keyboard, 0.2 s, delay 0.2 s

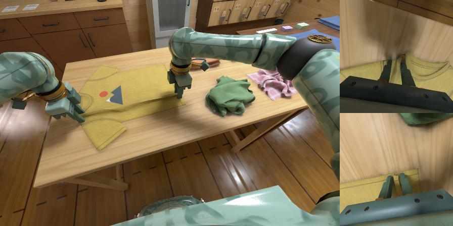R 36 396 372, -1 100 0, 30 0 -95, 22. L -339 397 256, 1 100 1, -31 -1 95, 25. Base. Head -11 56. Camera 411, 0 83 56, 100 0 0

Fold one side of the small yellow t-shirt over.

R> w1 x7 L> x8
